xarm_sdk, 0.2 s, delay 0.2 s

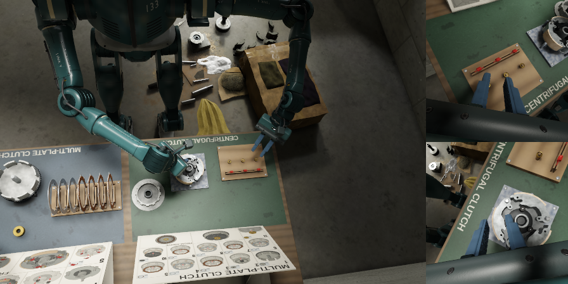R 480 123 892, -30 41 -86, 80 60 0, 29. L 484 393 908, 48 -43 -76, -66 -75 1, 24. Base. Camera 870 35 2036, -35 17 -92, 13 98 13
right.set_servo_cartesian([480.1, 123.4, 892.4, -180.0, -30.5, 126.8])
right.set_gripper_position(222)
left.set_servo_cartesian([483.8, 392.6, 907.9, 179.3, -40.1, -40.9])
left.set_gripper_position(183)
base.move(0.0, 0.0, 0.0)

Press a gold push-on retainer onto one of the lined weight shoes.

right.set_servo_cartesian([475.2, 104.0, 965.4, -180.0, -31.4, 123.0])
left.set_servo_cartesian([487.4, 400.8, 878.3, 179.4, -39.6, -30.3])
base.move(0.0, -0.1, 0.0)
